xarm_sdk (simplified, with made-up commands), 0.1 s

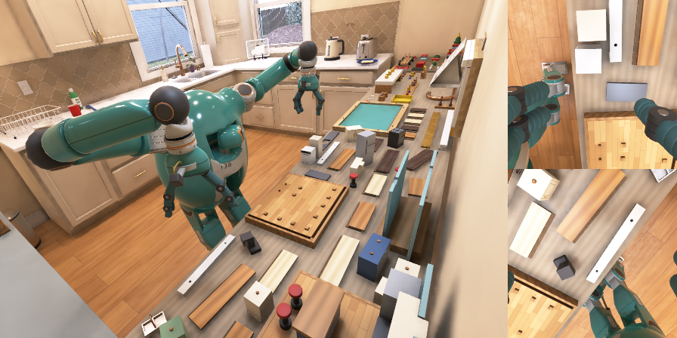R 403 -362 279, 0 0 -100, -79 -62 0, 126, tips 0 -75 146, 12 74 147, -12 74 147. L 306 339 254, 0 0 -100, 100 -5 0, 69, tips 0 44 146, 12 -43 147, -12 -43 147. Base. Camera 832 -630 639, -58 63 -51, 78 61 -13
right.set_servo_cartesian([402.6, -362.0, 278.8, -179.8, 0.1, -51.7])
right.set_gripper_position(850)
right.move_thumb(0.0, -74.9, 145.6)
right.move_index(11.5, 73.7, 146.7)
right.move_middle(-11.5, 73.7, 146.7)
left.set_servo_cartesian([306.3, 338.5, 253.8, -179.8, 0.2, 87.1])
left.set_gripper_position(468)
left.move_thumb(0.0, 43.7, 145.8)
left.move_index(11.5, -42.7, 146.6)
left.move_middle(-11.5, -42.7, 146.6)
base.move(0.0, 0.0, 0.0)

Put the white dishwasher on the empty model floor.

right.set_servo_cartesian([401.6, -363.0, 279.2, -179.7, 0.1, -51.7])
right.move_index(11.5, 73.6, 146.8)
right.move_middle(-11.5, 73.6, 146.8)
left.set_servo_cartesian([305.2, 337.6, 254.4, -179.8, 0.1, 87.1])
left.set_gripper_position(473)
left.move_thumb(0.0, 44.6, 145.8)
left.move_index(11.5, -43.1, 146.7)
left.move_middle(-11.5, -43.1, 146.7)
base.move(7.6, 14.2, 1.4)
